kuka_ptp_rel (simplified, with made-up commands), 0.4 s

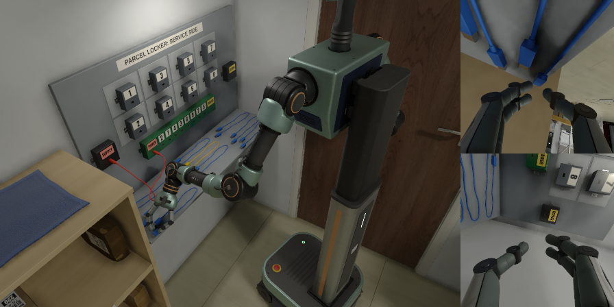R joints -30 11 131 2 -19 -8, 487 -243 1087, 99 8 -14, 11 27 96, 26, tips 0 -22 145, 12 21 147, -12 21 147. L joints 1 30 76 -15 -88 35, 361 617 853, -19 70 -69, -83 -49 -27, 16, tips 0 17 145, 12 -15 147, -12 -16 147. Torso joints 828. Base. Camera -457 916 1849, 59 -51 -62, -68 -73 -5

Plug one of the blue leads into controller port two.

R: PTP_REL {A1 0.04, A2 -0.13, A3 -0.01, A4 0.15, A5 -0.05, A6 -0.27}
R: GRIP(26.9)
L: PTP_REL {A1 1.20, A2 -0.68, A3 -2.70, A4 -0.80, A5 1.71, A6 0.04}
L: GRIP(0.0)
L: SET_thumb({thumb_x 0.0, thumb_y -9.4, thumb_z -3.6})
L: SET_index({index_x 0.0, index_y 7.2, index_z -2.5})
L: SET_middle({middle_x 0.0, middle_y 6.8, middle_z -2.5})
